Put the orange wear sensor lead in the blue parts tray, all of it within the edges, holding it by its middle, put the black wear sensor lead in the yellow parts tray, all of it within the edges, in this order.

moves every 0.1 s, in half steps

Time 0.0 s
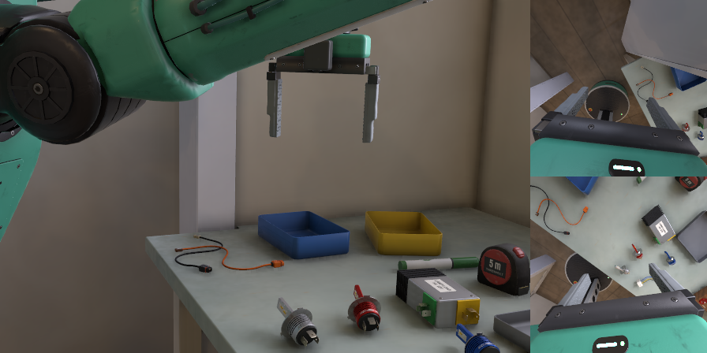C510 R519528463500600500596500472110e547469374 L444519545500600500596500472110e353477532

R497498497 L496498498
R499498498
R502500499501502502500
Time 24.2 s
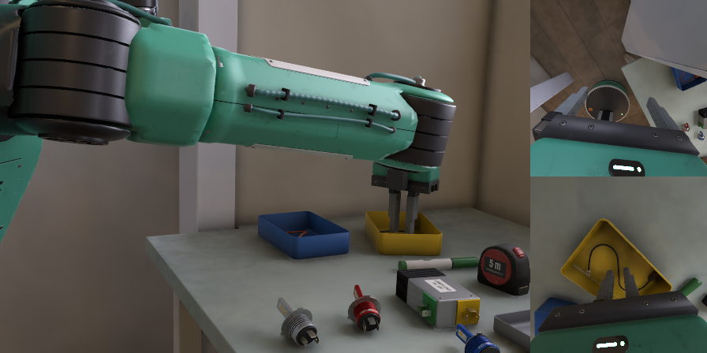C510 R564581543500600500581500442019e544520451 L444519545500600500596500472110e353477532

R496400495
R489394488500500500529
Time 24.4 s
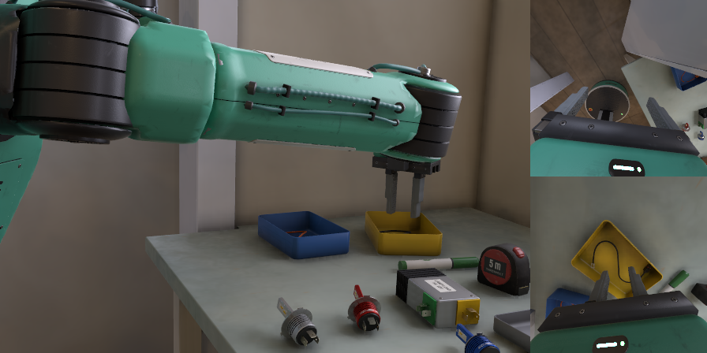C510 R564569543501600501581500442037e545516450 L444519545500600500596500472110e353477532

R480394477e511460488
R475410471500500500510e514462483
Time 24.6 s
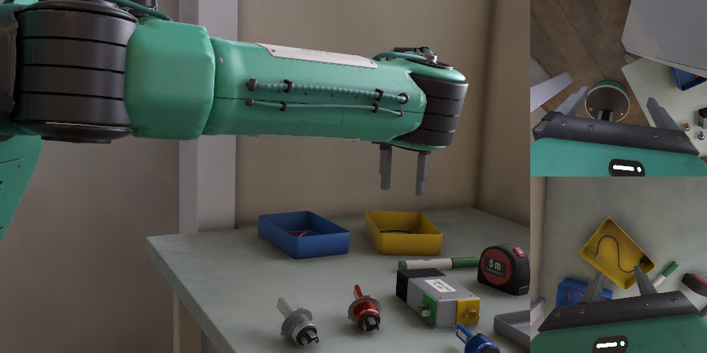C510 R562558541501600501581500442056e546512448 L444519545500600500596500472110e353477532

R478432472
R483458480
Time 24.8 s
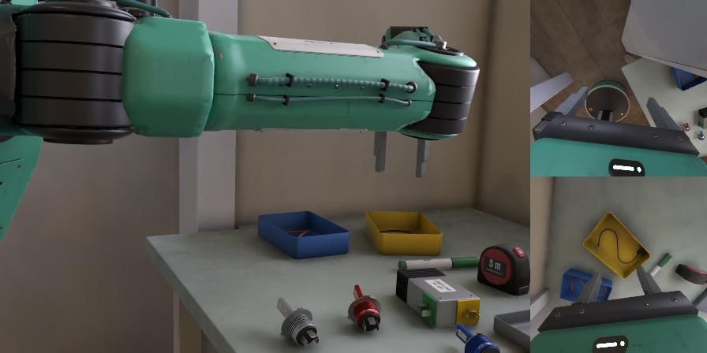C510 R560551538501600501581500442066e548509445 L444519545500600500596500472110e353477532

hold
R497494497
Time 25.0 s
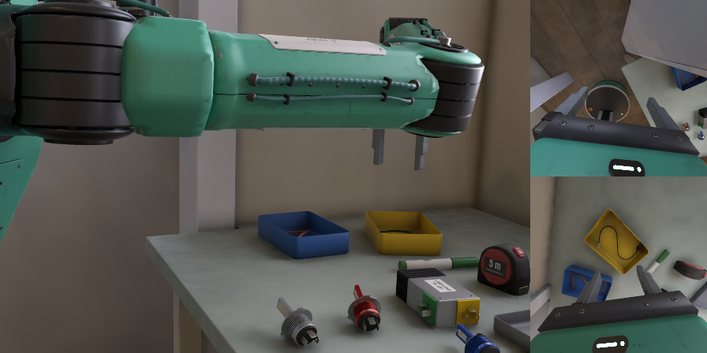C510 R559549537501600501581500442066e548508444 L444519545500600500596500472110e353477532

R497498497
hold
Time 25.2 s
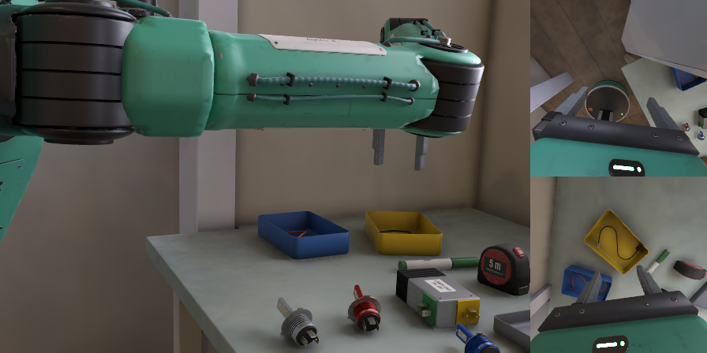C510 R560549537501600501581500442066e548508444 L444519546500600500596500472110e353477532

hold
hold
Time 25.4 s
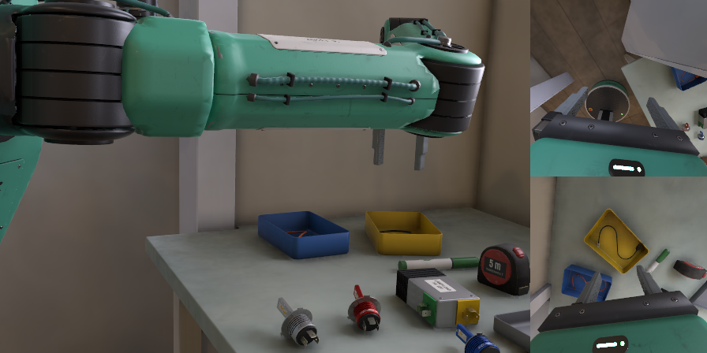C510 R559549537501600501581500442066e549508444 L444519545500600500596500472110e353477532

hold
hold
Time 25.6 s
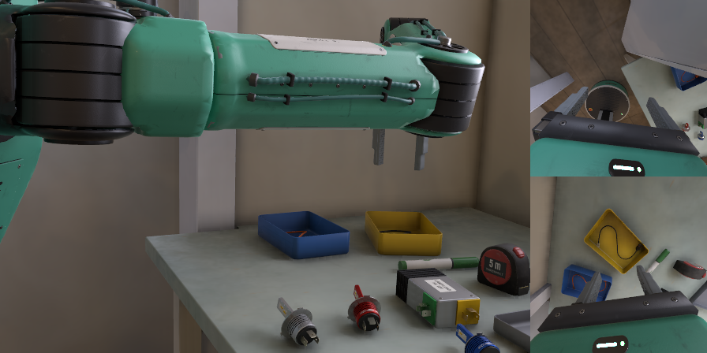C510 R560549537501600501581500442066e549508444 L444519545500600500596500472110e353477532

hold
hold
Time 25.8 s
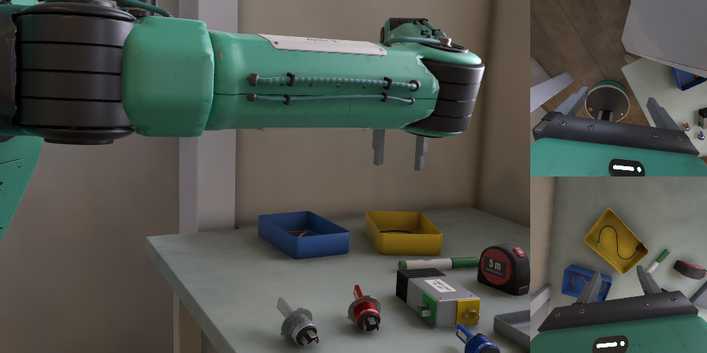C510 R560549537501600501581500442066e548508444 L444519545500600500596500472110e353477532

hold
hold
